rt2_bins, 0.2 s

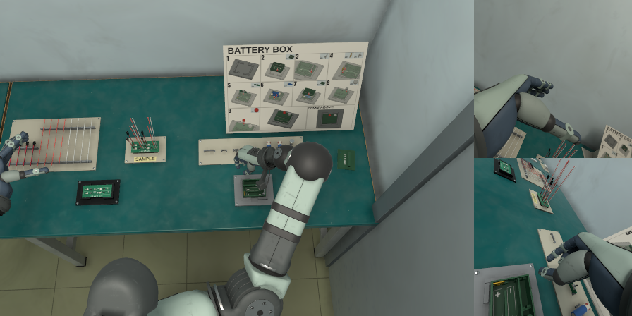R 457 -330 65, -5 23 -97, 88 46 6, 6, tips 13 26 104, 13 53 105, 6 37 62, -8 34 55. L 525 148 388, 29 -95 -9, -95 -28 -13, 81, tips 13 10 103, 18 -89 104, 3 -89 105, -11 -90 102. Base. Camera -4 -146 1279, 38 -14 -92, -33 -94 0

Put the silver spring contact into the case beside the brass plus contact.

0 160 122 126 124 131 71 236 128 128 128 128 128 128 128 128 128 128 128 128 128 128 128 128 128 128 0 128 128 128 128 128 128 128 128 128 128 128 128 128 128 128
